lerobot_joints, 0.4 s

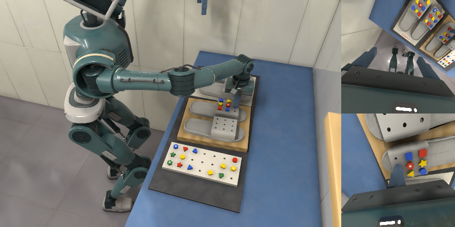R joints 99 23 -112 60 -73 79 -37, 593 -182 99, 0 0 -100, -95 32 0, 0. L joints 141 23 -125 72 -44 97 -143, 482 168 384, 0 0 -100, 0 -100 0, 110. Torso joints 343. Base. Camera 242 -1096 971, 5 71 -70, 100 -9 -1
{"right_j1.pos": 99.1, "right_j2.pos": 22.9, "right_j3.pos": -111.7, "right_j4.pos": 60.2, "right_j5.pos": -73.2, "right_j6.pos": 78.8, "right_j7.pos": -37.1, "right_grip.pos": 0, "left_j1.pos": 141.3, "left_j2.pos": 23.1, "left_j3.pos": -124.7, "left_j4.pos": 72.1, "left_j5.pos": -43.8, "left_j6.pos": 97.0, "left_j7.pos": -142.8, "left_grip.pos": 100, "t1.pos": 343.2, "forward.pos": 0.0, "left.pos": 0.0, "turn_left.pos": 0.0}

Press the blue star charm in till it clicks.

{"right_j1.pos": 104.0, "right_j2.pos": 32.9, "right_j3.pos": -112.2, "right_j4.pos": 75.3, "right_j5.pos": -74.4, "right_j6.pos": 79.4, "right_j7.pos": -32.7, "right_grip.pos": 22, "left_j1.pos": 141.3, "left_j2.pos": 22.9, "left_j3.pos": -124.6, "left_j4.pos": 71.7, "left_j5.pos": -43.8, "left_j6.pos": 97.2, "left_j7.pos": -142.9, "left_grip.pos": 100, "t1.pos": 342.8, "forward.pos": 0.1, "left.pos": 0.0, "turn_left.pos": 0.0}
